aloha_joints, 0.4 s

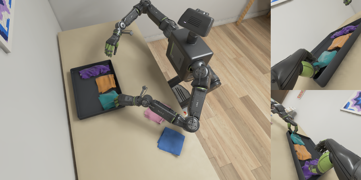R joints 118 74 -120 110 -45 21 139, 510 -220 925, 35 40 -85, 58 62 53, 57, tips 15 11 124, 21 82 125, 4 83 125, -12 83 122, -26 82 111. L joints 55 51 -59 110 37 -37 36, 572 130 825, 44 -26 -86, -74 44 -52, 0, tips 16 -42 122, 21 -58 125, 4 -57 125, -13 -51 122, -28 -54 109. Torso joints 258. Base. Camera 642 660 1835, -18 -49 -85, -94 33 0
[0.952, 0.891, -1.033, 1.915, 0.649, -0.638, 0.621, 0.00, 0.016, -0.042, 0.122, 0.021, -0.058, 0.125, 0.004, -0.057, 0.125, -0.013, -0.051, 0.122, -0.028, -0.054, 0.109, 2.063, 1.284, -2.088, 1.917, -0.780, 0.365, 2.425, 0.59, 0.015, 0.011, 0.124, 0.021, 0.082, 0.125, 0.004, 0.083, 0.125, -0.012, 0.083, 0.122, -0.026, 0.082, 0.111, 0.258, 0.000, 0.000, 0.000]

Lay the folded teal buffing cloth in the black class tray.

[1.000, 0.878, -1.063, 1.898, 0.720, -0.695, 0.588, 0.00, 0.017, -0.054, 0.118, 0.020, -0.048, 0.122, 0.004, -0.053, 0.123, -0.012, -0.052, 0.121, -0.028, -0.054, 0.109, 2.063, 1.284, -2.088, 1.917, -0.779, 0.366, 2.424, 0.59, 0.015, 0.011, 0.124, 0.021, 0.082, 0.125, 0.004, 0.083, 0.125, -0.012, 0.083, 0.122, -0.027, 0.085, 0.109, 0.258, 0.000, 0.000, 0.000]
